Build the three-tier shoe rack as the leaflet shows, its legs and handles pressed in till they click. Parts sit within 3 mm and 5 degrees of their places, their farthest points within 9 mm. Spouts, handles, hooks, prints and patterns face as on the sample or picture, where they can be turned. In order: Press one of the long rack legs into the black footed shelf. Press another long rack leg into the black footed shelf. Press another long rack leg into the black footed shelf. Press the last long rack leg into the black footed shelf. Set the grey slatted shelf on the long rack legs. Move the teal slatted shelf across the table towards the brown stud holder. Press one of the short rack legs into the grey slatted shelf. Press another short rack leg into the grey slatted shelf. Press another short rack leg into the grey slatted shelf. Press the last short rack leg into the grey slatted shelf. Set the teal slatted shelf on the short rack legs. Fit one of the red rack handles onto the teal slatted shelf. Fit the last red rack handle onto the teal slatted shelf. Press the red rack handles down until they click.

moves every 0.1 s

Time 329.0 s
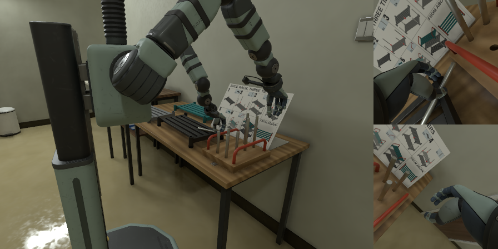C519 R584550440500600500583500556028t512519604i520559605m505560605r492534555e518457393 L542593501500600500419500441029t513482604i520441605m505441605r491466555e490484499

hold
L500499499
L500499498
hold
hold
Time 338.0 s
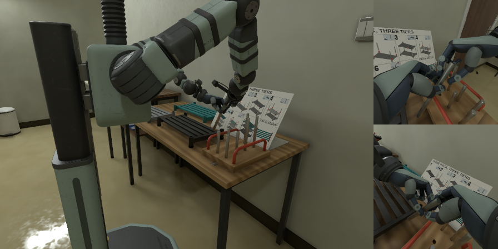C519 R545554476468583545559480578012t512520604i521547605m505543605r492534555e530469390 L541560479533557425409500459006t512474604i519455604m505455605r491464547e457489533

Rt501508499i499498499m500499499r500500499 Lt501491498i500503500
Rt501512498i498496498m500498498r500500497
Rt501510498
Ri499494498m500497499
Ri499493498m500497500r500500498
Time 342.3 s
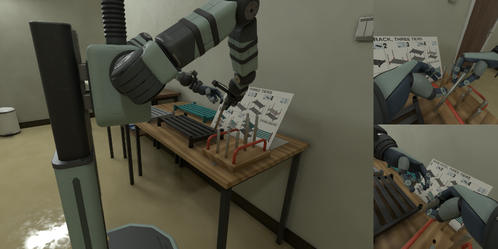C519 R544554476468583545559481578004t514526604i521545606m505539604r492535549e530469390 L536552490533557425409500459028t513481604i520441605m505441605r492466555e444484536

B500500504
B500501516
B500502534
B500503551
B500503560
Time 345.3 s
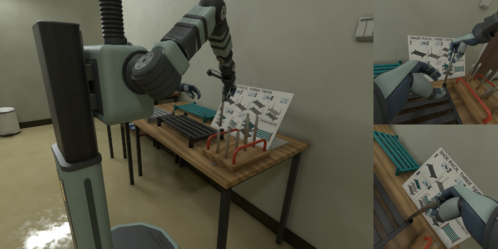C519 R551552511484598513565500576004t513526604i521545606m505539604r492535549e518466430 L512552516552557436423500437028t513481604i520441605m505441605r492466555e411484537

hold
hold
hold
hold
R500499499
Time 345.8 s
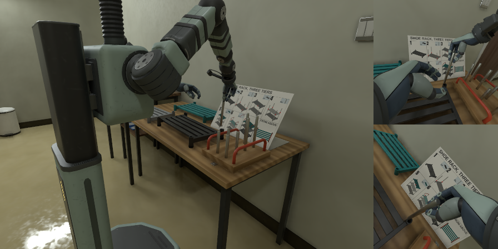C519 R551551511485598513565500576004t513526605i521545606m505539604r492535549e517466430 L512552516552557436423500437028t513481604i520441605m505441605r492466555e411484537

hold
hold
R501504497
R503508495
R503511495
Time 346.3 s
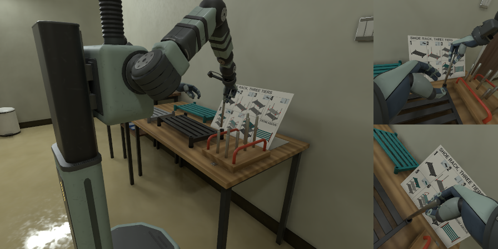C519 R552554510485598513565500576004t513526605i521545606m505539604r492535549e518467430 L512552516552557436423500437028t513481604i520441605m505441605r492466555e411484537

R502511496
R501511498
R499510500
R497511502i498494498
R496509504t499504499i500498500
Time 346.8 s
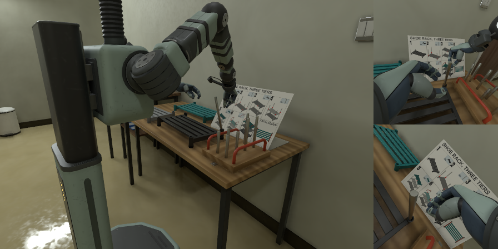C519 R552560510485598513565500576000t514530604i519540604m505539604r492535549e520470432 L512552516552557436423500437028t513481604i520441605m505441605r492466555e411484537

R497504503t499504499i500499500m500499500
R498501500t499501501i501502501m500503502r500498506
Rt499502501
Rt499503501
Rt499505500m500501500
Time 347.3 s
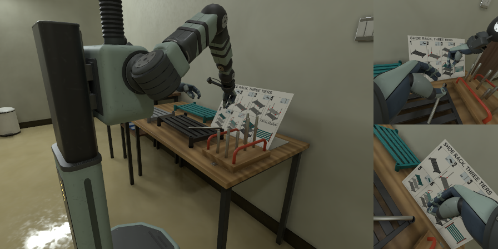C519 R551561511485598513565500576000t513532605i520542605m505542606r492533555e520471433 L512552516552557436423500437028t513481604i520441605m505441605r492466555e411484537

Rt500505500
Rt500504499i499498499m500498499
Rt501508497i499495498m500495498r500501498
Rt500504498i499497499m500497499r500500497
hold
R499500499t500503499m499499499r500500498
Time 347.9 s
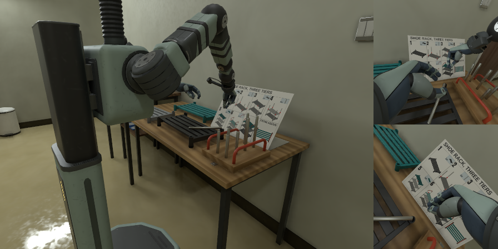C519 R551561511485598513565500576000t513534604i520541605m506541605r492534553e520471433 L512552516552557436423500437028t513481604i520441605m505441605r492466555e411484537

R494503500500496499500t500499500i500503501m500503500r500501500 L499496501
R488507500499492497500t500491500i502511501m501512500r500500502 L498493504
R482511501498488495500t500485500i502517501m500517500r500500503 L498490506
R477514502498485494500i500517500m500515500 L497488507
R475516502498483494500i499510499r500500502 L497487508
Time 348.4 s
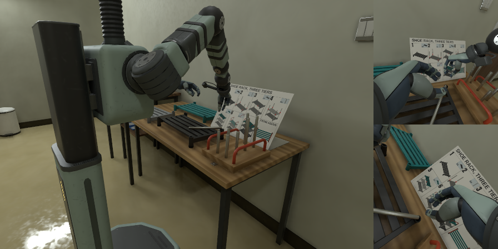C519 R544565512489599509551498586020t513523604i521556606m506556605r492534554e517473436 L511548519552557436423500437028t513481604i520441605m505441605r492466555e408482536

R475516502497483494500e496509509 L497487509
R475516502497484494500e500510507 L498488508
R476515502498484494500e502511506 L498488507
R478513502498485495500e503511505 L498489507
R480512501498487495500e504511504 L498490506
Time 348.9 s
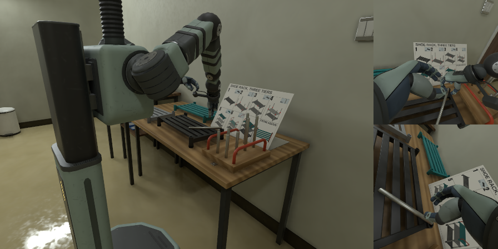C519 R532574514498600502523499597028t513519604i520559605m506559605r492534556e516477440 L510542524552557436423500437028t513481604i520441605m505441605r492466555e404480535

R484510501499490496500e503509503 L498491505
R488507500499492497500e501508504 L498492504
R493503499499495498500
hold
hold
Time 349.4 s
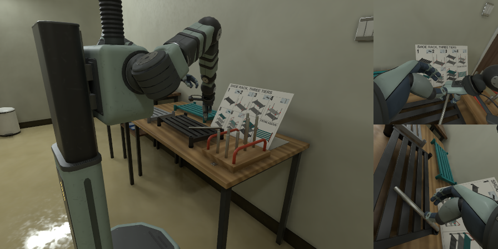C519 R527578514503600500511500599028t513519604i520559605m506559605r492534556e517479441 L509539526552557436423500437028t513481604i520441605m505441605r492466555e402479534

hold
hold
hold
R500499499
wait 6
L500499498
hold
hold
hold
R500510499
R501521498e510520504
R501527498e514526503
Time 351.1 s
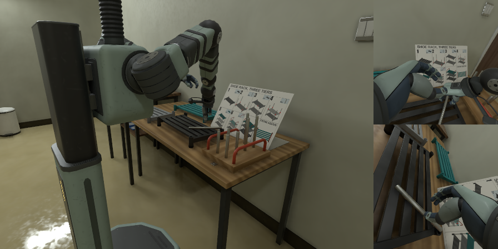C519 R527582514503600499511500599028t513519604i520559605m506559605r492534556e518483442 L509539526552557436423500437028t513481604i520441605m505441605r492466555e403479534

R501526498t500502500i500498500m500498500
R501521498t500505500i500495500m500495500
R500515498i500495500
R499508499t500504500i500495500m500495500
Rt500504500i500495500m500495500
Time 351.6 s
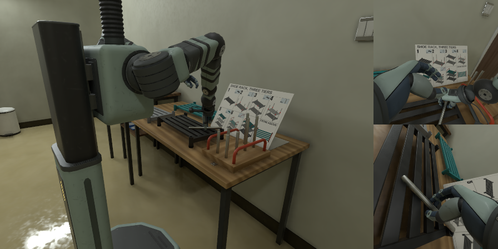C519 R527592514503600499511500599019t513523604i520555605m506555605r492534556e521491443 L509539526552557436423500437028t513481604i520441605m505441605r492466555e402479534

Ri500495500m500495500
R500500498t500504500i500495500m500495500
Rt500504500i500494500m500495500
Rt500504500i500494500m500495500
Rt500499500i500493500m500499500
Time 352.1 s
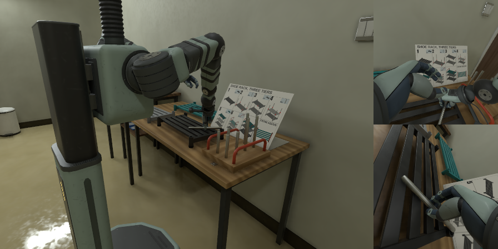C519 R527592514503600500511500599009t513527605i520548606m506548606r492534556e521491443 L509539526552557436423500437028t513481604i520441605m505441605r492466555e403479534

Rt500504499i499498499m499498499
Rt501510497i499497498m499497498r500500498
Rt501513496i498497497m499496497
Rr500500497
Ri499495498m500496498
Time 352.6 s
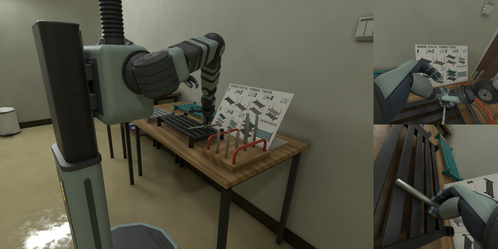C519 R527592514503600500511500599000t513535602i519545604m505545603r492534554e521491443 L509539526552557436423500437028t513481604i520441605m505441605r492466555e403479534

Rt500502500r500500498
Rt500502500m500498500r500500498
Rt500503499r500500498
Rr500500498
R500498499t501504499r500500498
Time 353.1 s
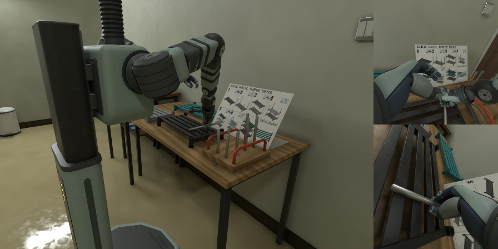C519 R527593514503600499511500599000t513535602i519544604m505543603r492534551e521491443 L509539526552557436423500437028t513481604i520441605m505441605r492466555e403479534

Rr500500498
Rr500501498
Rm500498500
Ri499497499r500501499
Rr500501499
